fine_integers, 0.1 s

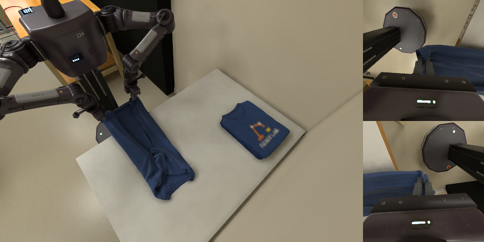R 295 -98 76, -8 14 -99, -100 2 9, 6. L 283 123 77, -9 -14 -99, 100 -1 -9, 6. Base. Camera 1039 -129 942, -40 36 -84, 67 74 0
29498,-9790,7641,-21571,22184,2422,641,28313,12329,7721,21962,21820,-2545,631,0,0,0

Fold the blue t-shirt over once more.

29819,-9819,8189,-21579,22188,2427,727,28658,12340,8168,21950,21801,-2473,748,9,2,0
